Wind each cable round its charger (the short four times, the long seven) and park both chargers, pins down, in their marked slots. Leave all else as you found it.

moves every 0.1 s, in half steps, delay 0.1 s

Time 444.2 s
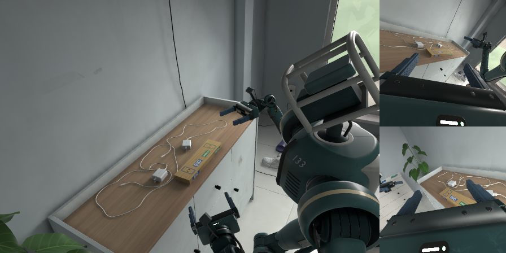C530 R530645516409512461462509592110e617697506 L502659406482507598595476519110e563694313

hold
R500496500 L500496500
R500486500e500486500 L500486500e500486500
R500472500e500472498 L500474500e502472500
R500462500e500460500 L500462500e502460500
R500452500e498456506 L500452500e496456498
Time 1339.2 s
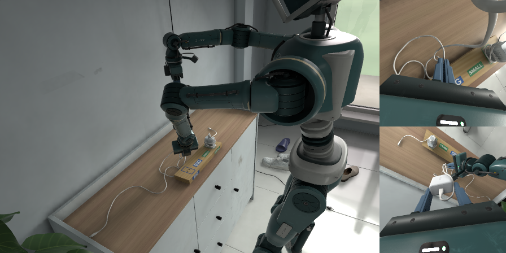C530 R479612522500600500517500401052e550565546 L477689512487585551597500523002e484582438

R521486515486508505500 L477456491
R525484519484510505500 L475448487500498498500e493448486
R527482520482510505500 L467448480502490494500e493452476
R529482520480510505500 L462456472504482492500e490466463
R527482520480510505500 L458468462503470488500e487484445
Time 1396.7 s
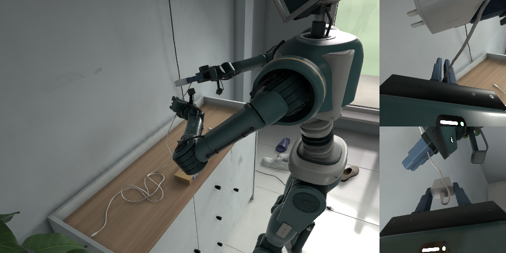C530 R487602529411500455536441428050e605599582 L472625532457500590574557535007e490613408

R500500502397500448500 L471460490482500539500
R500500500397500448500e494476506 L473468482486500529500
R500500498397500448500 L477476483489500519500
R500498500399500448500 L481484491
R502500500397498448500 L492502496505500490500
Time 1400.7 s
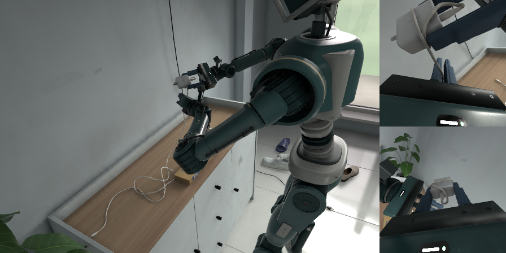C530 R487602529410500456462451578050e604591584 L481624535457500590570563533007e492616411

R500496500469502486500
R500500500490500495500 L500502500
hold
R500502500500500500500
hold
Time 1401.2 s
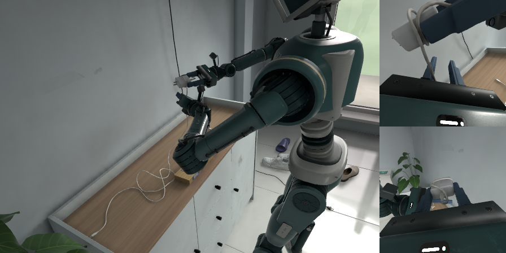C530 R487602529410500456458471586050e604591584 L481624535457500590570563533030e492617411

L502500498502500498514
R500498500 L509498477507500484500
L519494453516500467500
L532490424527500446500
L541488406534502430500
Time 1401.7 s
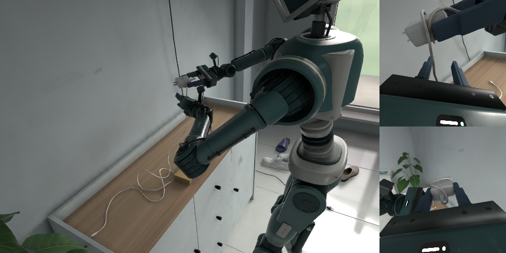C530 R487602529410500456458471586050e604591584 L483624530457500590578551537044e494618406

L533486414540506420500
L522482435547508413500e550524425
L504480462553512413500e555534453
L489480485555514417500e565552478
L480480493555516417500e582568501
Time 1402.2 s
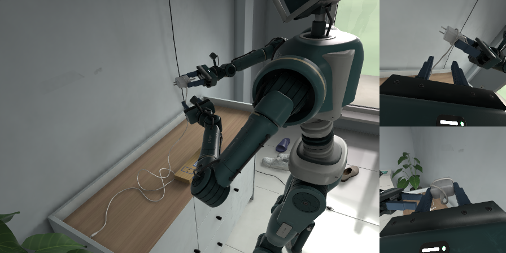C530 R487602529410500456458471586050e604591584 L490619510462493592586461533044e510629384

L478478493555516417500e597576519
L475480491557516415500e604574534
L476480493557514417500
L472480508548512429500
L469478522535510448500
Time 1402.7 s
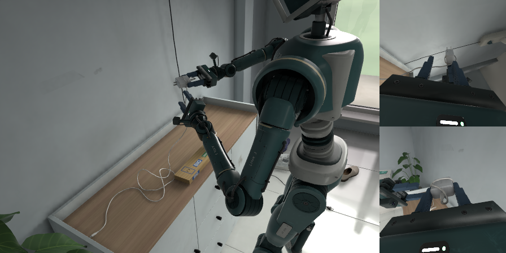C530 R487602529410500456458471586050e604591584 L484613510461474589531406486044e532645394

L474480532520506471500
L482484533
L491492523
hold
L500500500
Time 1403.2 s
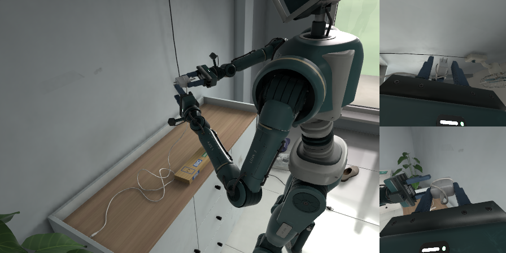C530 R487602529410500456458471586050e604591584 L479610517460471587512404473044e530646402

hold
L500498500500500500483
L498494508
L497488520
L494482532
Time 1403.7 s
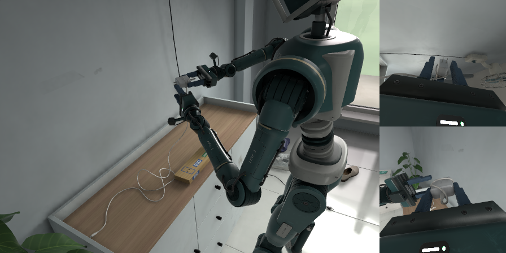C530 R487602529410500456458471586050e604591584 L478608518460470587512404473030e528645404

L490478539
L488478539
L486484533
L489490527
L493494518
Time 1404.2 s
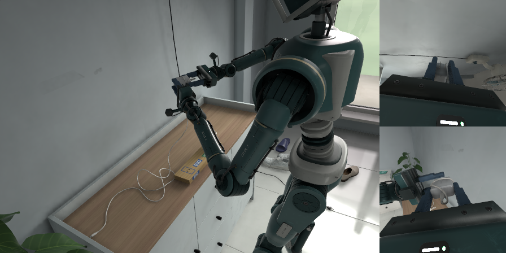C530 R487602529410500456458471586050e604591584 L476604527460471587513404473027e522643411

L497496510
hold
hold
L500500498500500500473
hold
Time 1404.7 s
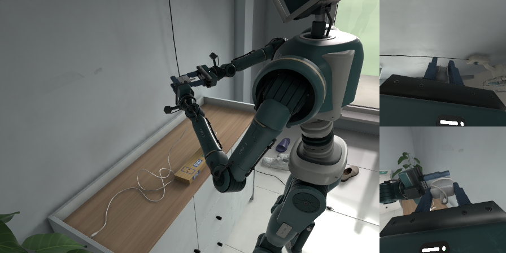C530 R487602529410500456458471586050e604591584 L475603529460471587513404473027e520642414

hold
hold
hold
hold
R500500500500500500514
hold
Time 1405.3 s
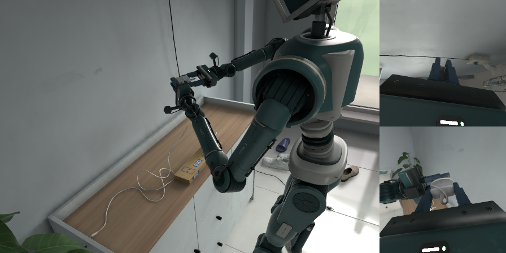C530 R487602529410500456458471586050e604591584 L475603529460471587513404474014e520642414

L500500500
hold
R500500498500500500514
hold
hold
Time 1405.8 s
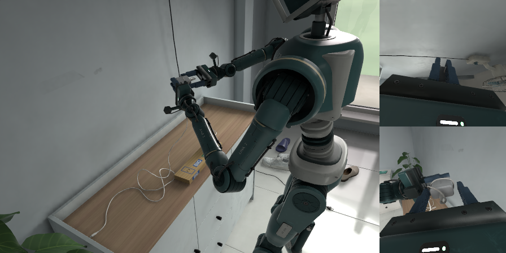C530 R486602529410500456458471586073e604591584 L475603529460471587513404474014e520642413

R502500498
hold
Re504518496
Re508536492
Re508536492
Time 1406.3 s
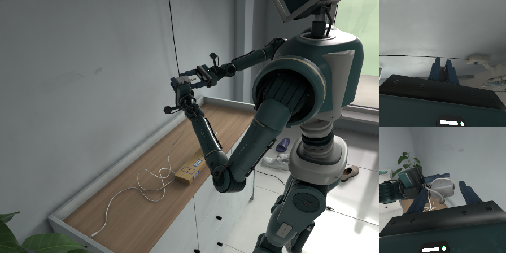C530 R487602529410500456458471586078e604592584 L475603529460471587513404474014e520642413

Re506524494
Re502518494
R498498500504500504500e502512496
R500500500517500509500e500508498
R500500500531500516500
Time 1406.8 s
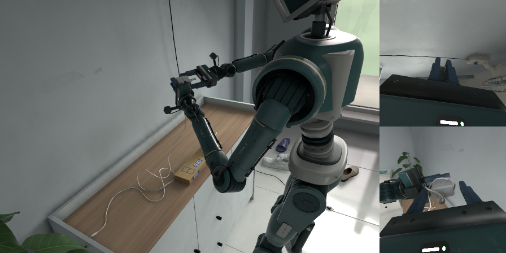C530 R487602529410500456459467585078e605599582 L475603529460471587513404474014e520642413

R500500498551504523500e507554480
R498500500568510528500
R500502506582508533500
R500498504596502541500 L496500498
R500498500603498546500 L490500497
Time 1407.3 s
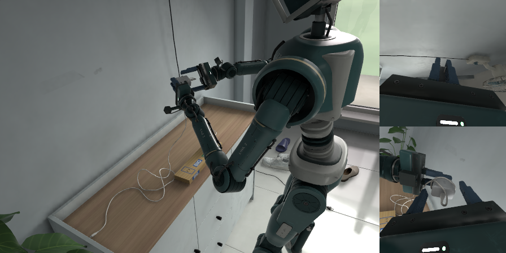C530 R487602529408502461474423557078e607609578 L475603529460471587513404474014e520642414

R500500498605494548500 L486500493
R500500500605492550500 L481500491
R500500500603490552500 L479500489
R500500500603490552500 L479500489
R502500500603494552500 L481498491
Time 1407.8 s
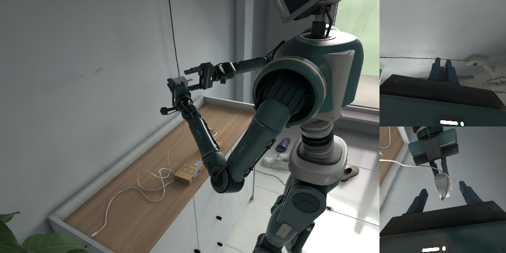C530 R487602529410500457517408465078e606602581 L471603527460471587513404474014e518641412

R502502500603498552500 L488498495
R500500500601500552500
R500498500601500552500
R500500500601500552500
R500500500603502552500
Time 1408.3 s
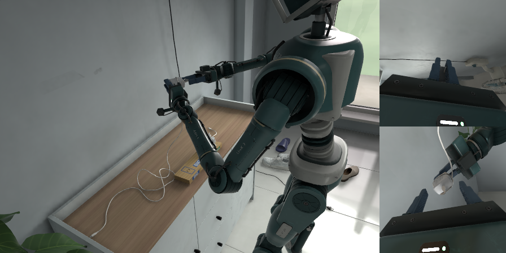C530 R487602529411499455545492411078e606601581 L468603526459471587513404474014e517641411

R500500500603502552500
R500500498603500552500
R500500498601500552500
R500500500601500552500
R500500500603500552500
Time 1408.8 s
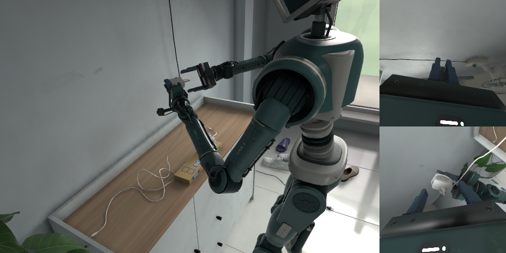C530 R487602529411499455523585453078e606602581 L468603526459471587513404474014e517641411

R500500500603500552500
R500500500601500552500e504520492
R500500500601500552500
R500500500603500554500
R500498500603500554500
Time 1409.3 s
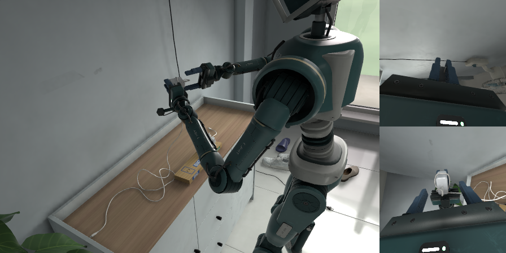C530 R487602529411500455473580553078e606607579 L468603526460471587513404474014e517640411

R500500500603502552500
R500498500603500552500e501528484
R500498500601500552500
R500502500601504550500
R500500500605506550500
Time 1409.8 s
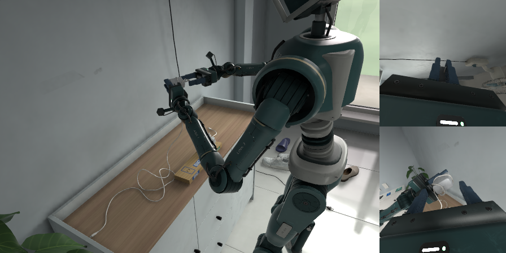C530 R487602529410500456456484588078e607613576 L468603526460471587513404474014e517640411

R500500500607506546500
R500500500607506546500
R500500500607504546500
R500500502605500546500
R500500500605494548500
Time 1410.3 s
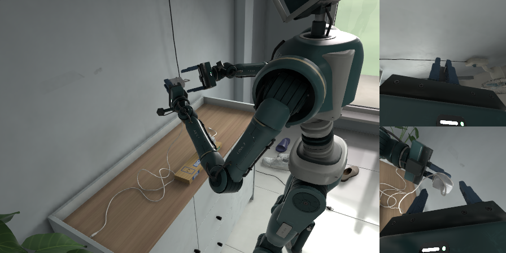C530 R487602529408502461483409537078e607612576 L468603526459471587513404474014e517640411

R500500500603490550500
R502500500603490552500
R502500500603492552500
R500502500601496550500
R500500500601498550484
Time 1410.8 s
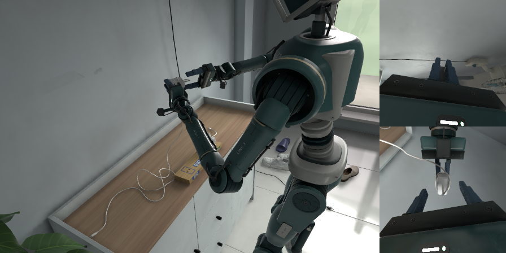C530 R487602529411499455532430437078e606600582 L468603526459471587513404474014e517640411

R500500498601500552500
R500500500601502552500
R500500500582502541500
R500500500562502529500
R500500500533502516500
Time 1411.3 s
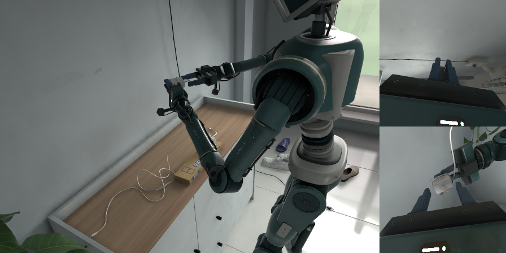C530 R487602529410500456544519412062e606600581 L468603526459471587513404474014e517640411

hold
hold
R500500500500500500500
hold
R500500500500500500494
L502500502
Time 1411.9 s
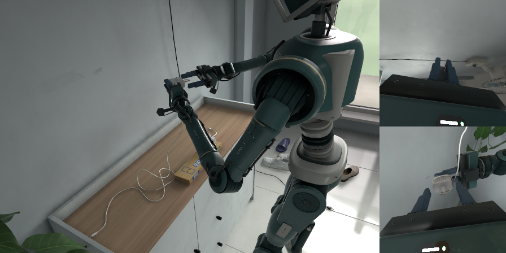C530 R487602529410500456542529414061e606601581 L468603526459471587513404474014e517640411

L506502504
L510502505
L512500505
L510500505
L510500505
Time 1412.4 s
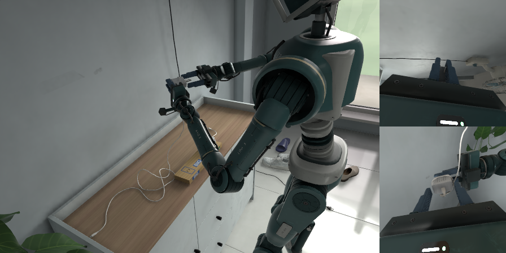C530 R487602529410499456542529414056e606601581 L470603527459471587513404474014e518641412

L510500503
L510500503
L510500505
L510500505
L510500505
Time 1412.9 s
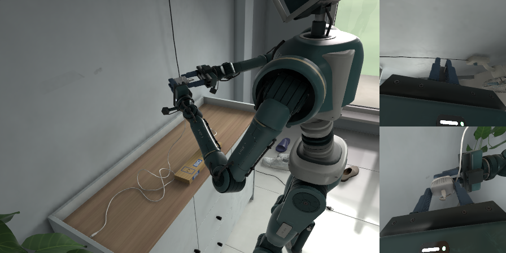C530 R487602529410499456542529414056e606601581 L473603528460471587513404474014e520642413

hold
hold
R500500500500500500460
R500500500500500500460
R500500500500500500460
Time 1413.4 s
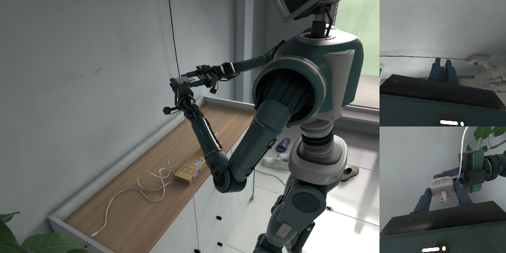C530 R487602529410499456542529414051e606601581 L474604529460471587513404474014e521642414

R500500500500500500490
R500500500500500500490
R500500500500500500490
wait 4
L502498500500500498513
hold
L500500500
hold
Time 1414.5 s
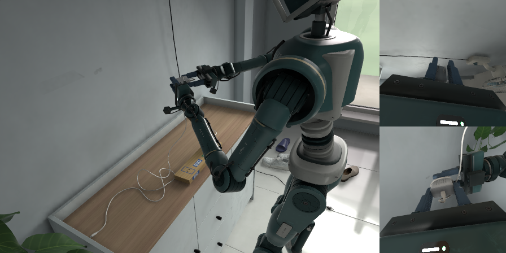C530 R487602529410500456542529414050e606601581 L474603529459471587512404474027e520642413

L505504490500500500533
L516512467
L529522442498498506500
L542532422491496517500
L548536427478494535500
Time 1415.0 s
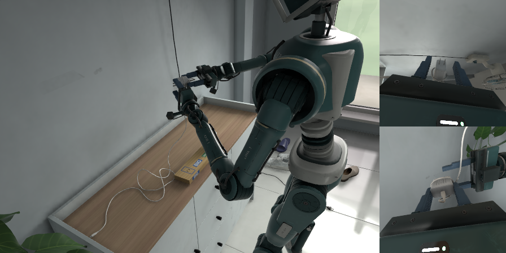C530 R486602529410500456542529414050e606601581 L479607520459471587515404475058e525644407

L542532458461488560500
L535530488448486579500
L530530500445484587500
L526530501445484587500
L526528501445484587500
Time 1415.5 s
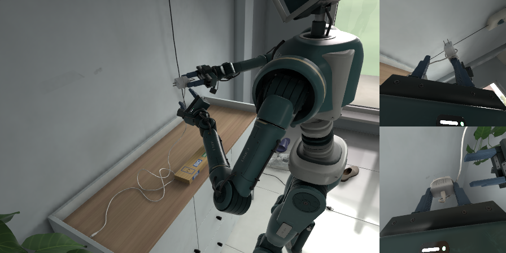C530 R486602529410500456542529414050e606601581 L489616512464484592572432516060e519637388

L522528499447484581500
L520526499452486573500
L516520499461490560500
L512514499471492546500
L508508500482496527500
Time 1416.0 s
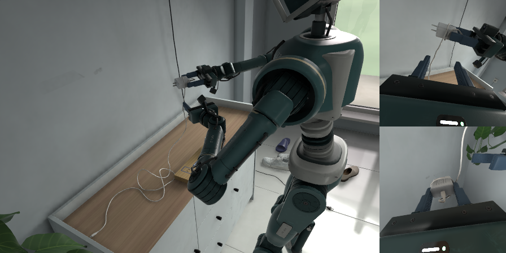C530 R487602529410500456542529414050e606601581 L494622511458498591591504542060e502623387

L504504500
L500502500498500502500
hold
hold
L484500507493500516486
L467500516484500533500
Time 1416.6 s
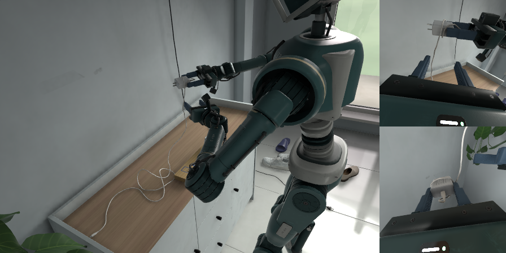C530 R487602529410500456542529414050e606601581 L494623511457500591589515542058e500621388

L450502533480500543500
L443504547479500545500
L449502555486500531500
L465500556495500510500
L479500545
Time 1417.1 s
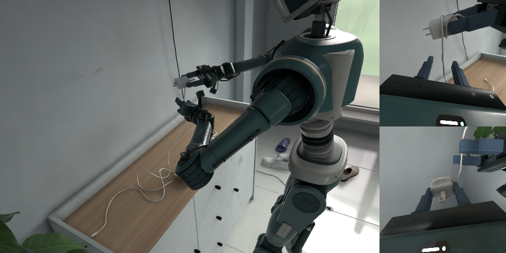C530 R486602529410500456542529414050e606601581 L482623520458500591579549537046e494617396

L486500531500500500463
L495500516500500498500
L500500508502500496500
L506502504504500494500
L510504505505500490500
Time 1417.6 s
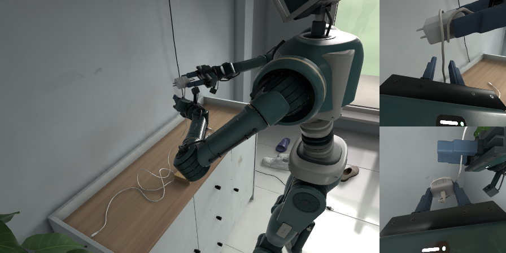C530 R487602529410500456542529414050e606601581 L478623528458500591579548537022e493618404

L515506511507500484500
L517506515509500479500
L521508517511500475500
L523508517513500473500
L515504511509500481500
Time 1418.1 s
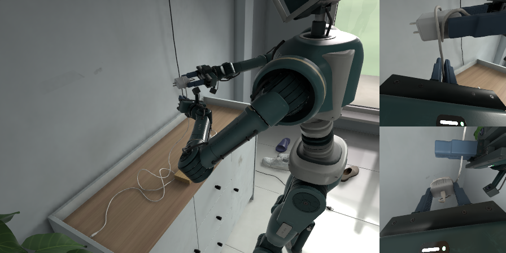C530 R487602529410500456542529414050e606601581 L482625531458500591586533540008e496622407

L504502504
hold
hold
R502500500475498487500 L510504507505500490500
R502500500446498473500 L517506513509500481500
